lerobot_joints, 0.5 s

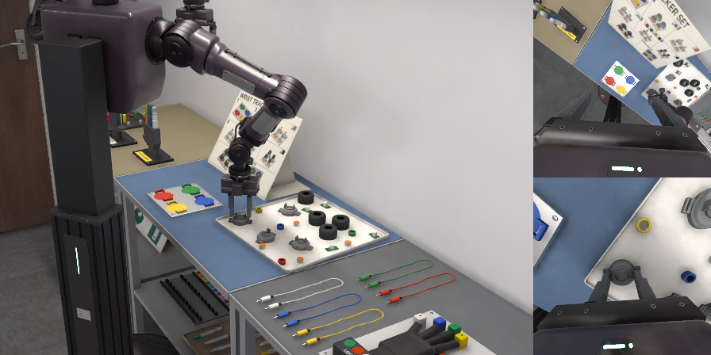R joints 16 68 -67 109 -48 -35 -81, 262 -289 36, 0 1 -100, 22 -97 -1, 43. L joints 152 -5 -131 95 -36 58 -164, 440 -49 501, 0 0 -100, 0 -100 0, 110. Torso joints 857. Base. Camera -1491 -1171 971, 84 38 -38, 41 -91 0
{"right_j1.pos": 16.2, "right_j2.pos": 67.6, "right_j3.pos": -66.7, "right_j4.pos": 109.4, "right_j5.pos": -48.0, "right_j6.pos": -35.2, "right_j7.pos": -81.1, "right_grip.pos": 39, "left_j1.pos": 152.4, "left_j2.pos": -4.5, "left_j3.pos": -130.6, "left_j4.pos": 94.8, "left_j5.pos": -35.7, "left_j6.pos": 58.3, "left_j7.pos": -164.4, "left_grip.pos": 100, "t1.pos": 856.7, "forward.pos": 0.0, "left.pos": 0.0, "turn_left.pos": 0.0}

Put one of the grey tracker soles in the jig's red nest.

{"right_j1.pos": 16.1, "right_j2.pos": 67.4, "right_j3.pos": -66.8, "right_j4.pos": 109.4, "right_j5.pos": -48.0, "right_j6.pos": -35.8, "right_j7.pos": -81.0, "right_grip.pos": 0, "left_j1.pos": 152.4, "left_j2.pos": -4.5, "left_j3.pos": -130.6, "left_j4.pos": 94.8, "left_j5.pos": -35.7, "left_j6.pos": 58.3, "left_j7.pos": -164.4, "left_grip.pos": 100, "t1.pos": 856.7, "forward.pos": 0.0, "left.pos": 0.3, "turn_left.pos": 0.0}
